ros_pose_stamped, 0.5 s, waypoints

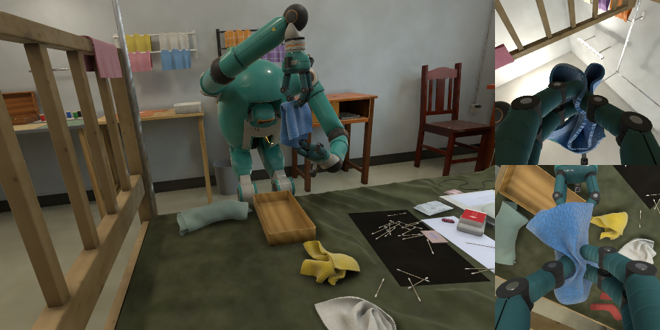R 625 -30 493, 1 0 -100, 84 54 1, 3, tips 0 -10 145, 12 10 146, -12 10 146. L 610 -8 354, 42 -74 53, 83 55 10, 0, tips 0 7 146, 12 -2 147, -12 -3 147. Base. Camera 1448 -365 597, -93 19 -32, 22 97 -6
right_pose: {position: {x: 0.6245, y: -0.0299, z: 0.4930}, orientation: {x: 0.480, y: 0.878, z: 0.001, w: 0.006}}
right_gripper: {position: 0.0032}
right_thumb: {thumb_x: 0.0000, thumb_y: -0.0104, thumb_z: 0.1446}
right_index: {index_x: 0.0115, index_y: 0.0103, index_z: 0.1462}
right_middle: {middle_x: -0.0115, middle_y: 0.0095, middle_z: 0.1461}
left_pose: {position: {x: 0.6098, y: -0.0079, z: 0.3536}, orientation: {x: 0.270, y: 0.405, z: -0.393, w: 0.780}}
left_gripper: {position: 0.0000}
left_thumb: {thumb_x: 0.0000, thumb_y: 0.0067, thumb_z: 0.1456}
left_index: {index_x: 0.0115, index_y: -0.0020, index_z: 0.1468}
left_middle: {middle_x: -0.0115, middle_y: -0.0028, middle_z: 0.1466}
base: {forward: 0.0000, left: 0.0000, turn_left: 0.000}

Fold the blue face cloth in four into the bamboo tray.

right_pose: {position: {x: 0.6252, y: -0.0300, z: 0.5135}, orientation: {x: 0.479, y: 0.878, z: 0.001, w: 0.007}}
right_gripper: {position: 0.0000}
right_thumb: {thumb_x: 0.0000, thumb_y: -0.0062, thumb_z: 0.1431}
right_index: {index_x: 0.0115, index_y: 0.0058, index_z: 0.1443}
right_middle: {middle_x: -0.0115, middle_y: 0.0055, middle_z: 0.1445}
left_pose: {position: {x: 0.6099, y: -0.0079, z: 0.3743}, orientation: {x: 0.270, y: 0.409, z: -0.393, w: 0.778}}
left_gripper: {position: 0.0001}
left_thumb: {thumb_x: 0.0000, thumb_y: -0.0236, thumb_z: 0.1255}
left_index: {index_x: 0.0115, index_y: 0.0227, index_z: 0.1318}
left_middle: {middle_x: -0.0115, middle_y: 0.0208, middle_z: 0.1325}
